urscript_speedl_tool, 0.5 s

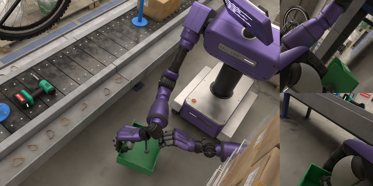R 17 1553 746, -19 97 -13, -93 -13 35, 0, tips 26 66 217, 36 92 218, 7 92 218, -22 92 213, -49 94 191. L 324 1556 831, -71 69 9, 61 69 -39, 11, tips 27 -57 217, 37 -97 219, 7 -91 218, -22 -94 213, -48 -93 191. Camera 1779, 8 77 63, 100 -10 0

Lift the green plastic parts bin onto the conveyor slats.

speedl(in_tool([0.027, 0.016, -0.107, 0.00, 0.01, -0.01]), a=5) # right
rq_move(255) # right
set_thumb([0.000, 0.000, 0.000]) # right
set_index([0.000, 0.000, 0.000]) # right
set_middle([0.000, 0.000, 0.000]) # right
set_ring([0.000, 0.000, 0.000]) # right
set_little([0.000, 0.000, 0.000]) # right
speedl(in_tool([-0.031, -0.078, -0.072, 0.00, 0.00, 0.00]), a=5) # left
rq_move(254) # left
set_thumb([0.000, 0.000, 0.000]) # left
set_index([0.000, 0.000, 0.000]) # left
set_middle([0.000, 0.000, 0.000]) # left
set_ring([0.000, 0.000, 0.000]) # left
set_little([0.000, 0.000, 0.000]) # left
